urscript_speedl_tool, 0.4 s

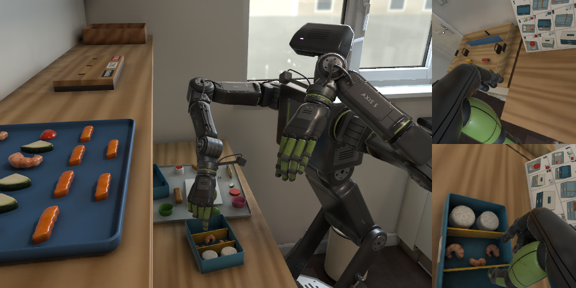R -25 651 917, 0 100 0, -20 0 -98, 26, tips 15 19 125, 15 75 126, 6 43 74, -10 40 66, -21 39 59. L 178 366 735, 1 100 0, 64 0 77, 96, tips 15 12 123, 21 -106 124, 4 -106 125, -13 -107 122, -28 -104 102. Base. Camera 740, 0 40 92, 100 0 0

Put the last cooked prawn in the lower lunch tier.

speedl(in_tool([0.007, -0.010, 0.001, 0.00, 0.00, 0.70]), a=5) # right
rq_move(188) # right
set_thumb([0.000, 0.000, 0.000]) # right
set_index([0.000, 0.000, 0.000]) # right
set_middle([0.000, 0.000, 0.000]) # right
set_ring([0.000, 0.000, 0.000]) # right
set_little([0.000, 0.000, 0.000]) # right
speedl(in_tool([0.000, 0.000, 0.000, 0.00, 0.00, 0.00]), a=5) # left
rq_move(0) # left
set_thumb([0.000, 0.000, 0.000]) # left
set_index([0.000, 0.000, 0.000]) # left
set_middle([0.000, 0.000, 0.000]) # left
set_ring([0.000, 0.000, 0.000]) # left
set_little([0.000, 0.000, 0.000]) # left
set_base([0.000, 0.000, 0.000])
